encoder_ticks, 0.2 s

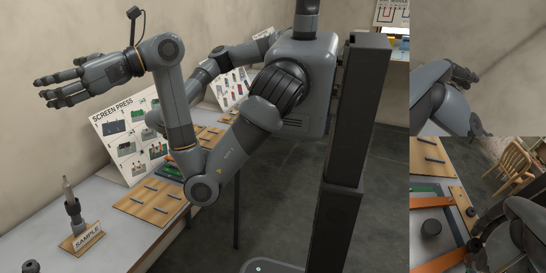R joints 72 24 -89 85 104 -96 -134, 428 -27 866, -1 0 -100, -88 -48 1, 27, tips 16 25 123, 25 68 125, 6 68 124, -13 40 67. L joints 25 19 14 140 -23 -98 108, 483 433 1347, 98 6 -17, 9 -98 16, 96, tips 17 13 122, 29 -106 123, 6 -107 125, -18 -107 121. Torso joints 732. Base. Camera -34 920 1545, 34 -81 -48, -93 -37 -3
2869,2320,1038,3016,3227,951,520,27,16,25,123,25,68,125,6,68,124,-13,40,67,2332,2262,2211,3642,1787,930,3273,96,17,13,122,29,-106,123,6,-107,125,-18,-107,121,732,0,0,2048

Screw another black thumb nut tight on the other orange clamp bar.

2871,2318,1035,3019,3223,950,523,27,16,25,123,25,68,125,6,68,124,-13,40,66,2332,2262,2212,3643,1788,930,3272,96,17,13,122,29,-106,124,6,-107,125,-18,-107,121,732,0,0,2048
